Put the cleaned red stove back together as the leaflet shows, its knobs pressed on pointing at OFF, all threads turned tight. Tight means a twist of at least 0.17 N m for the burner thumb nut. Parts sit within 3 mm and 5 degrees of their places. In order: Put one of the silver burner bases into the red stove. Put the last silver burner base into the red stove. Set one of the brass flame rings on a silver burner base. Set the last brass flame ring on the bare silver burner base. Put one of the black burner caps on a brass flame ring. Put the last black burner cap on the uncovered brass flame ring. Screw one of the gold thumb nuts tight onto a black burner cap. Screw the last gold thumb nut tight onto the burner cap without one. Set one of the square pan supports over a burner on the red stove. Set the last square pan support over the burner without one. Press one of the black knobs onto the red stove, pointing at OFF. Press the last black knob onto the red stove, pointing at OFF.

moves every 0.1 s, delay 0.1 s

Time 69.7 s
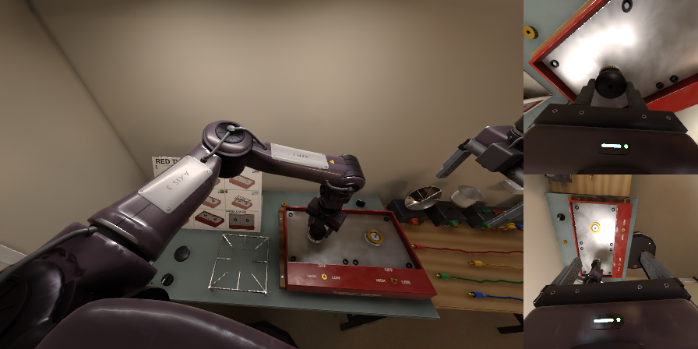C545 R605571309500600500509500400110e601494231 L553647331500600500576500435055e484552323

L499504499
L498505499
L498505499
L498505499
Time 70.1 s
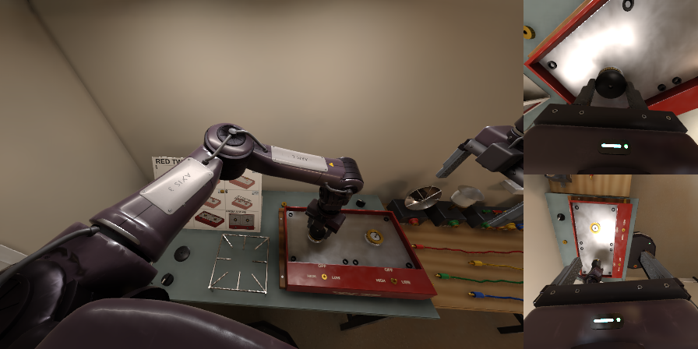C545 R605571309500600500509500400110e601494231 L553650331500600500576500435055e484553323

L499504499
L499504499
L499504499
hold
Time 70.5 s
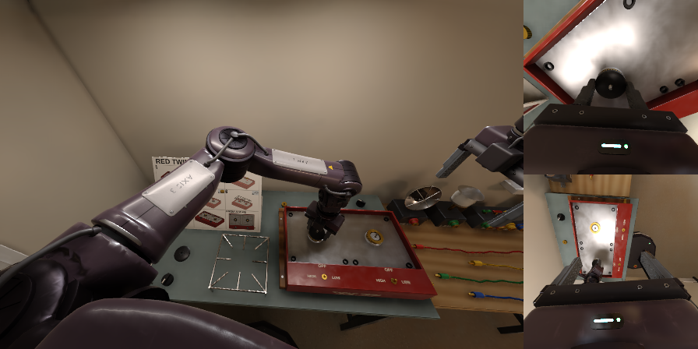C545 R605571309500600500509500400110e601494231 L553652331500600500576500435055e485555323

hold
hold
L498500499500500500513
hold
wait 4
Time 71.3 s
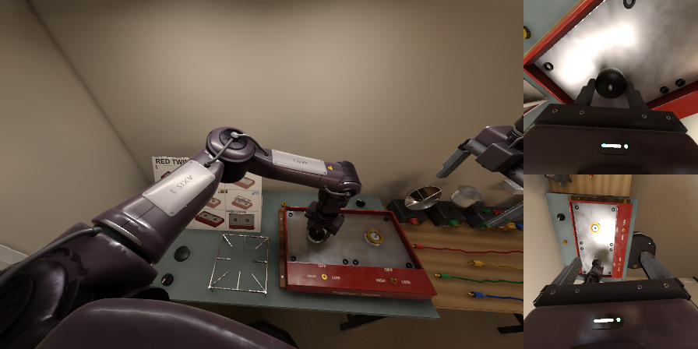C545 R605571309500600500509500400110e601494232 L553653331500600500576500435058e485555323

hold
hold
L498491499
L495483499500500500504
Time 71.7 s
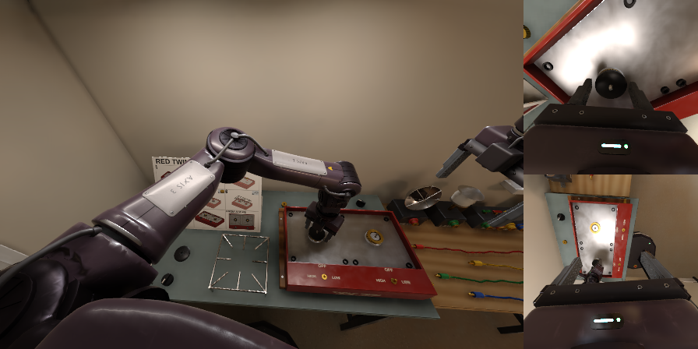C545 R605571309500600500509500400110e601494231 L553653331500600500576500435068e485555323

Re499501504 L482482498e483487508
L466486497e469488513
L451492496e456491515
L442498495
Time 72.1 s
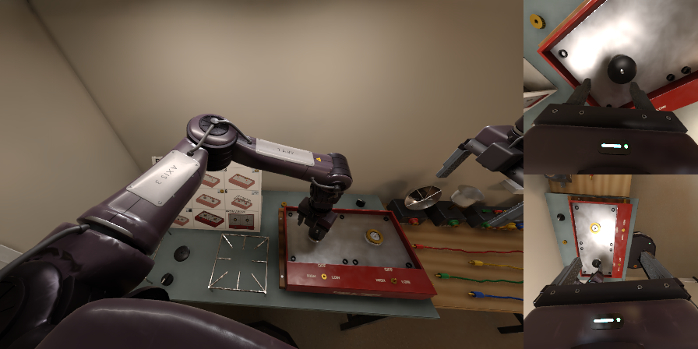C545 R605570309499600500509500400110e601494232 L542646330500600500576500435072e476550326

L439500494
L439500493500500500500
L439499493e443495500
L439499494
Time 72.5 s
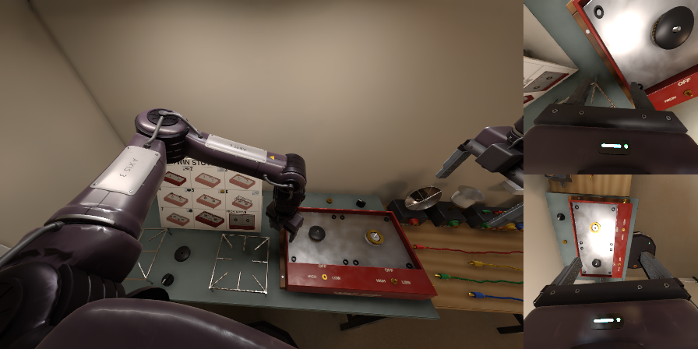C545 R605571308500600500509500400110e602494231 L517646327500600500576500435072e451549330

L439500494
L439500494
L440499494
L439500494
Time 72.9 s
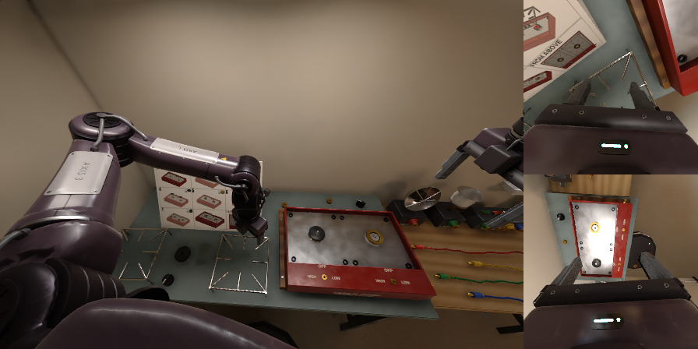C545 R605571309500600500509500400110e602494231 L490647325500600500576500435072e425549325

L439500494
L439500494
L440499494
L440500493
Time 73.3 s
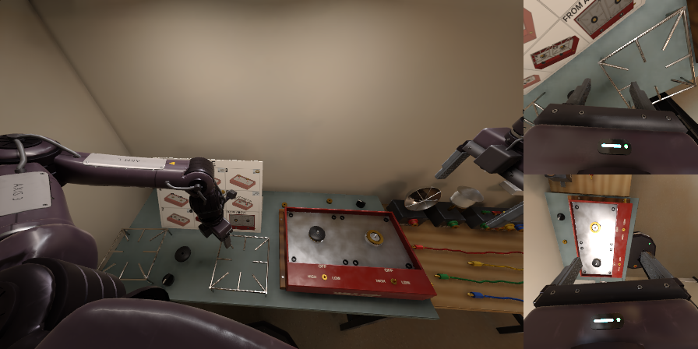C545 R605571309500600500509500400110e603494232 L463647323500600500576500435072e399550309

L441506493
L443513494e472513444
L448521495
L457525496
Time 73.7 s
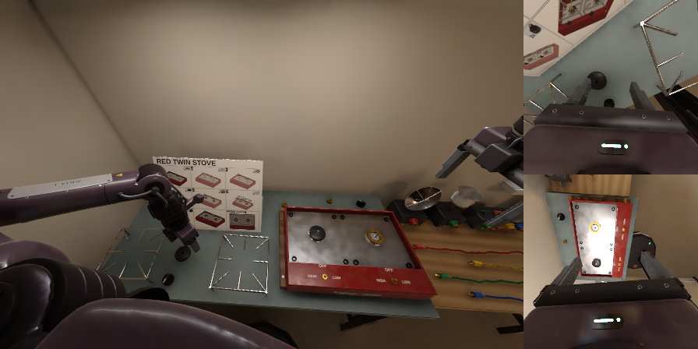C545 R605570309500600500509500400110e603494232 L438650320501600500576499435072e382554283

L472522497
L486516498
L496508499
hold
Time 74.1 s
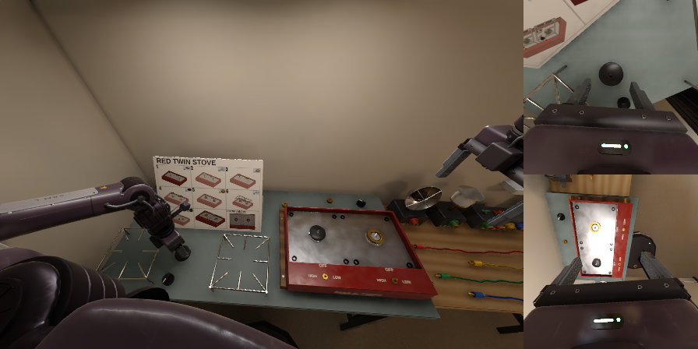C545 R605570309500600500509500400110e602494232 L427659320500600500576500435072e380555274

hold
hold
hold
L500499499
L501499499
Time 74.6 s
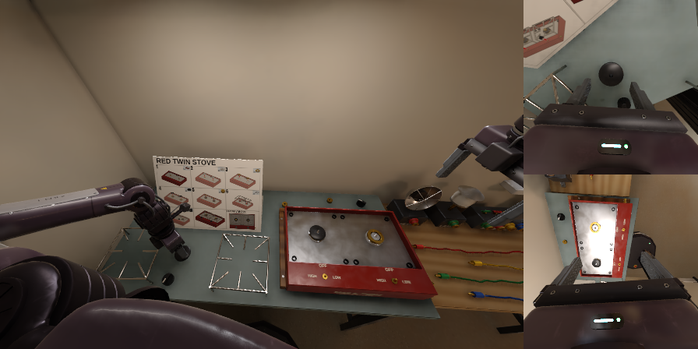C545 R605570309500600500509500400110e602494232 L427659319500600500576500435072e380555274

hold
hold
L501499499
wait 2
L500505499
L500512499
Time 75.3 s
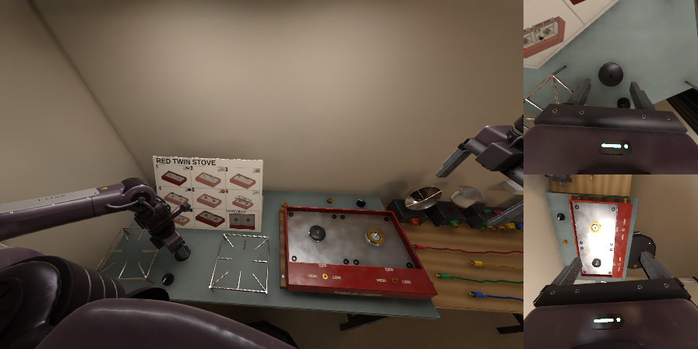C545 R605570309500600500509500400110e602494232 L427659319500600500576500435072e380555275

L501519499
L501524499
L500521499
L500514498
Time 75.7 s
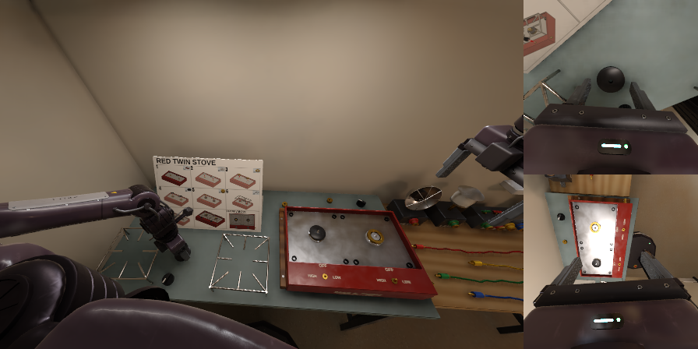C545 R605570309500600500509500400110e602494232 L427667320500600500576500435072e381555280

L500506498
L500501498
hold
L501499499500500500473
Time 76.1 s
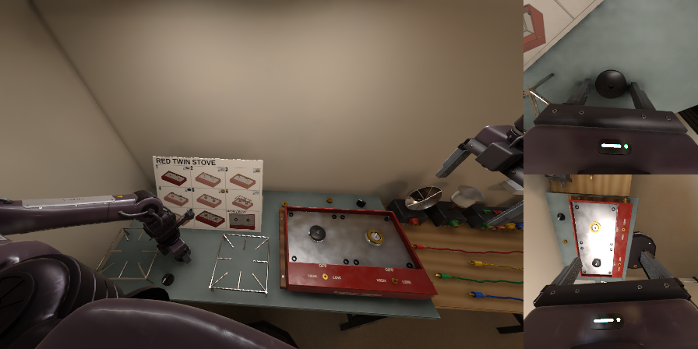C545 R605570309500600500509500400110e602494232 L427671319500600500576500435072e382555282

hold
hold
hold
hold
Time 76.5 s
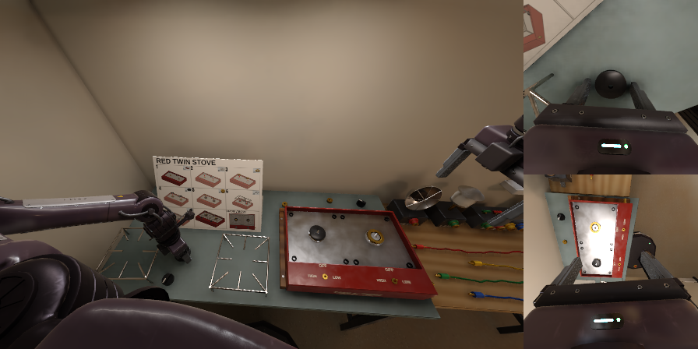C545 R605570309500600500509500400110e602494232 L427671319500600500576500435072e382555283

hold
hold
hold
L502491499
L506480499
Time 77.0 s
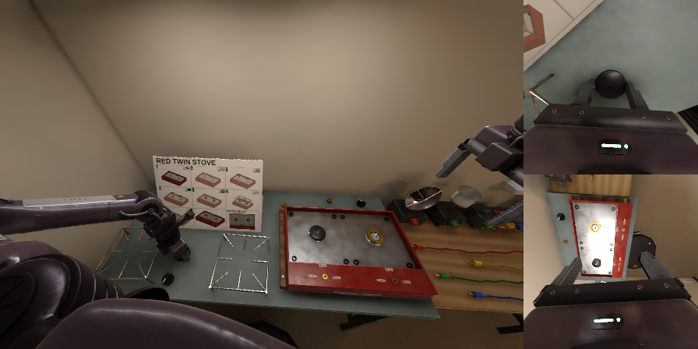C545 R605570309500600500509500400110e602494232 L427671319500600500576500435057e382555283

L518469500
L532462501
L539457502500499500500
L542455502
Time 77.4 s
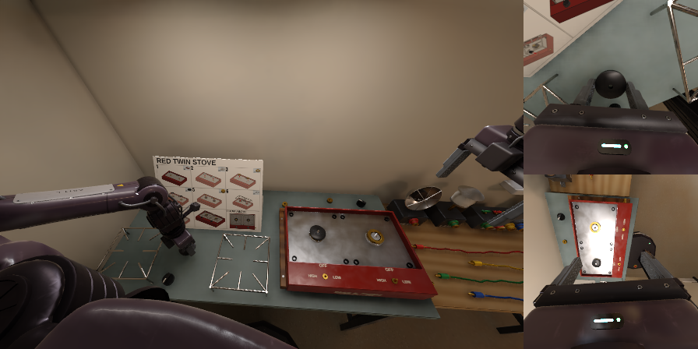C545 R605570309500600500509500400110e603494232 L437657320500600500576500435057e382554282

L546459503
L550464503500499500500
L555474503
L560483503500499500500e548486555
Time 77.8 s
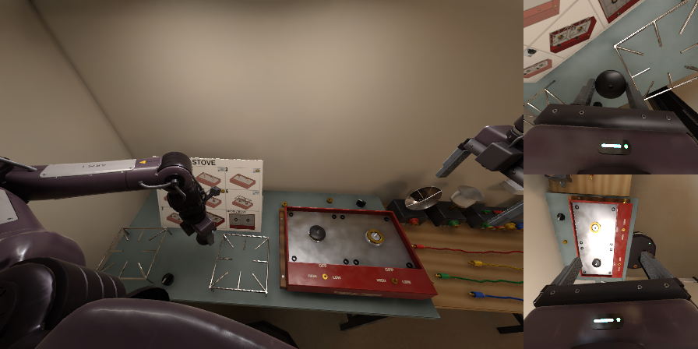C545 R605570309500600500509500400110e602494232 L458640322500600500577500436057e389552297

L562491503e556480552
L561497504500499500500e559483544
L561499504e563487536
L562499503500499499500e565486528
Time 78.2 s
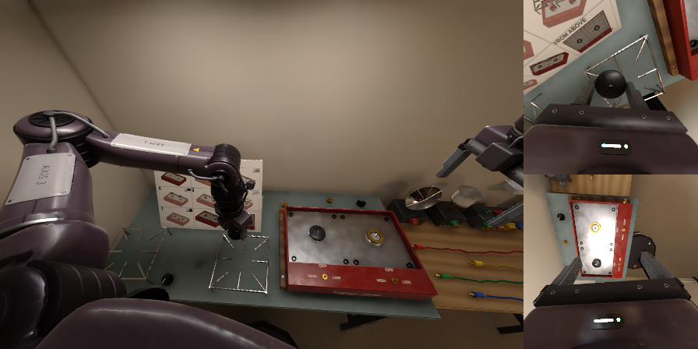C545 R605570309500600500509500400110e602494232 L481637324499600500578501437057e412545319

L562499503e563492521
L561499504500499499500e563498514
L561499504e562501508
L561499504501499500500e561503503
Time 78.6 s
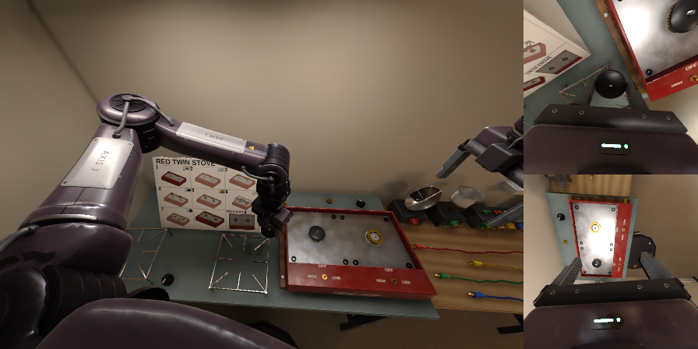C545 R605571309500600500509500400110e602494232 L512637326500600499579500439057e440541329

L559499503e559504498
L554499503e552503494
L540499502500500499500
L525498501
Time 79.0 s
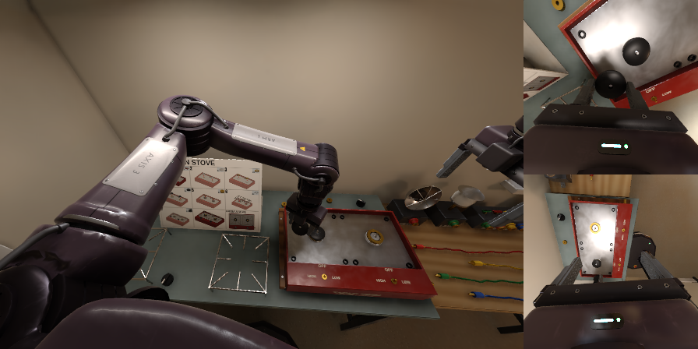C545 R605570309500600500509500400110e601494231 L535637328499600500580501439057e466542328

L510498501
L501499500
hold
hold
